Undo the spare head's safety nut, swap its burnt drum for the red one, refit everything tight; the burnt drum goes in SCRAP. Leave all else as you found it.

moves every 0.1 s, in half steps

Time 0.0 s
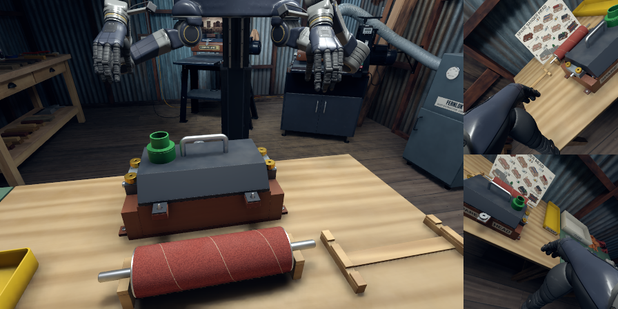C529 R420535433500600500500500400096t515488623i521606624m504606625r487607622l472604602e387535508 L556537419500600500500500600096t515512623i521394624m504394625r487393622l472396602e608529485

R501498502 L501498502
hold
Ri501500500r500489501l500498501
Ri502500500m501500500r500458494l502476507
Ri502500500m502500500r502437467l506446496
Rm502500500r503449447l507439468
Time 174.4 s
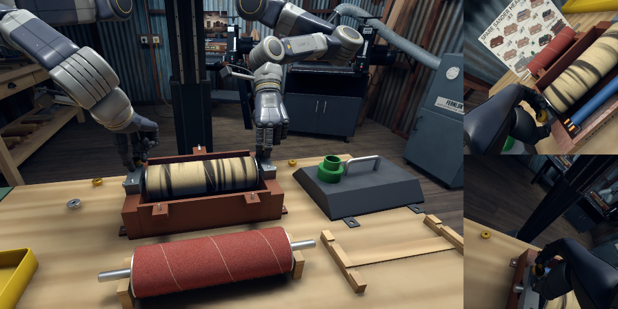C529 R445571368499600500519500598027t515526624i524569626m507568625r490540566l479539560e384498381 L519571383501600501509499600028t515475625i524431625m507432625r490460566l479460559e586514454

R496498502500578500500e438506532 L499498503499578503500i499500501
R498500501499558498500 L500498500499558503500
R498500501499550498500 L498498501499552503500e500400461
R499498503500548500500 L498498501500550500500
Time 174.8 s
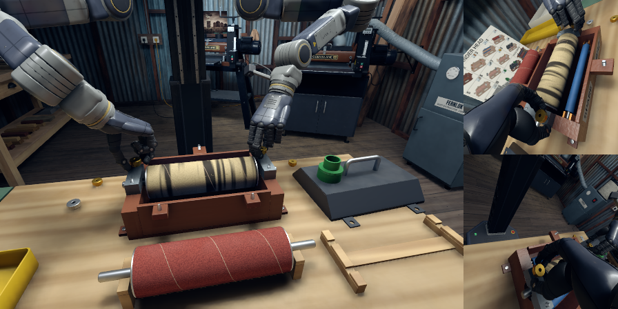C529 R445571368499600500565500576027t515526624i524569626m507568625r490540566l479539560e371499388 L519571383500600500556500583028t515475625i523432626m506432625r490460566l479460559e590491451

R497498503500546500500e467498524 L500498500500546500500
R497500503499544498500 L502498499498542501500e496498491
R500498504498542501500 L500498500498542501500e509560520
R502498504498542501500 L499498503500544500500e505588522
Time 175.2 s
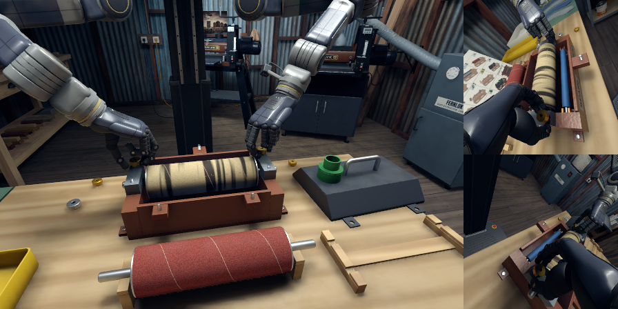C529 R445571368499600500587501550027t515526624i524569626m507568625r490540566l479539560e364498394 L519571382501600500580500560028t515475625i523431626m506433625r490460566l479460559e589487448

R499498503500542500500 L499498503500546500500e499582512
R496500502500558500500 L499500503500560500500m500499501e486578489
R496500502498578501500 L498500501500578500500
R497500499498578501500e477450521 L498498501500578500500
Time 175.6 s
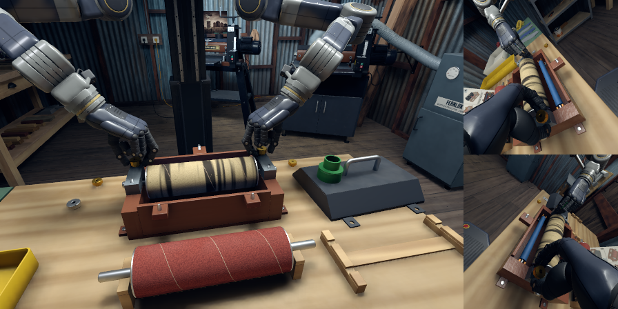C529 R445570369498600500600502507027t515526624i524569626m507568625r490540566l479539560e356494400 L519571383500600500598500518028t515475625i523431626m506432625r490460566l479460559e587503447

R499502498499556498500e496442502 L498500501500558500500
R501500502499540498500 L500500500500540500500
R501500502498534501500e522436481 L501500502499534498500
R502498504498532501500 L501500502499532498500
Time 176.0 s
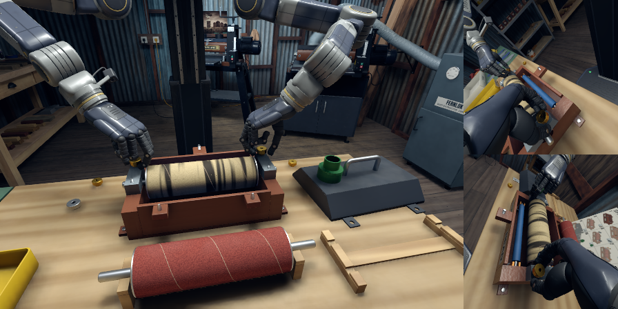C529 R444571368499600500596501472027t515526624i524569626m507567625r490540566l479539560e358480399 L519571382500600500598500481028t515475625i523431626m506432626r490460566l479460559e583504438

R502498504500532500500m499502501e529446482 L501498502500532500500
R501500506502534499500m500501501e505494498 L501498502500534500500e485496467
R501500506502542499500e468564521 L498498501499540498500
R499500503500550500500 L498500501499548498500
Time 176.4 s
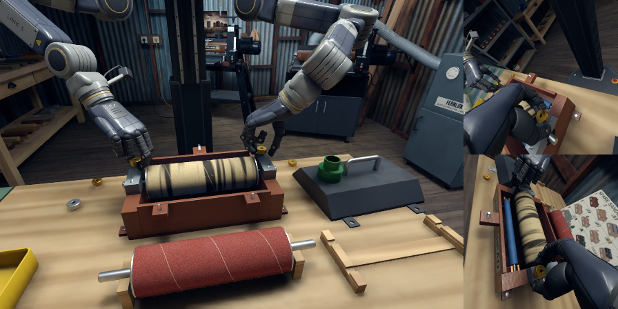C529 R445571369499600501585502448027t515526624i524568625m506569626r490540566l479539560e358479399 L519571382500600499590500456028t515475625i523431626m506432626r490460566l479460559e580504431

R497500499498554501500m500500499 L496500502500552500500
R498500496498558501500m500499499 L498500501500556500500e467490451
R502498499498576501500e517608503 L501500502499574498500e454472437
R504498500498596501500t500502500i500496500m500497500 L501500502499594498500t500496500i501505500m500504500e440470426
